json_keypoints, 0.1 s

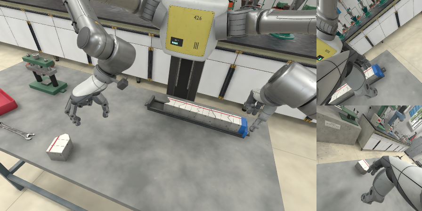R 705 -161 117, -1 0 -100, 63 -78 -1, 69, tips 12 8 134, 26 94 136, 7 94 136, -11 43 71. L 503 345 135, 0 0 -100, 100 3 0, 69, tips 12 -8 134, 25 -94 135, 7 -94 135, -11 -44 71. Base. Camera 1003 157 520, -72 -22 -65, -35 93 7
{"right": {"points": [706.6, -160.9, 237.1, 677.2, -125.8, 117.5, 733.4, -195.3, 116.7], "thumb": [11.7, 8.2, 133.7], "index": [25.8, 93.7, 135.7], "middle": [6.8, 93.8, 135.6], "ring": [-10.7, 43.1, 71.5]}, "left": {"points": [503.2, 345.9, 255.1, 547.8, 346.7, 135.1, 458.3, 344.3, 135.2], "thumb": [11.6, -8.2, 133.9], "index": [25.2, -93.8, 135.3], "middle": [7.3, -93.9, 135.2], "ring": [-10.7, -43.5, 71.0]}, "base": [0.0, 0.0, 0.000]}

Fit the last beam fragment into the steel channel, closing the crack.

{"right": {"points": [751.3, -195.6, 236.5, 728.6, -157.2, 116.5, 773.9, -234.3, 116.6], "thumb": [11.8, 7.9, 133.7], "index": [25.8, 94.0, 135.6], "middle": [6.8, 93.7, 135.6], "ring": [-10.7, 43.1, 71.6]}, "left": {"points": [503.4, 345.4, 255.2, 547.8, 346.4, 135.1, 458.5, 344.0, 135.3], "thumb": [11.5, -8.5, 133.9], "index": [25.2, -94.0, 135.3], "middle": [7.2, -94.0, 135.3], "ring": [-10.7, -43.7, 70.7]}}
